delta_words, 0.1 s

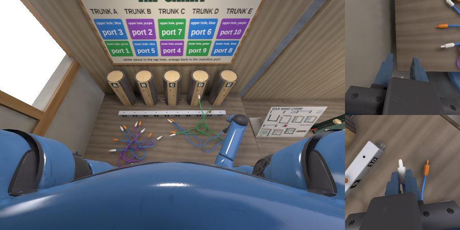R 437 768 352, 30 88 37, 77 1 -64, 14. L -548 646 111, -22 84 50, 92 35 -19, 35. Base. Head 0 62. Camera 1738, 0 88 47, 100 0 0

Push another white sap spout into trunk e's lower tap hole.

R left 13 up 47 near 7 tipaway 3 ccw 9 tipleft 2 close 14 L right 0 B500500500
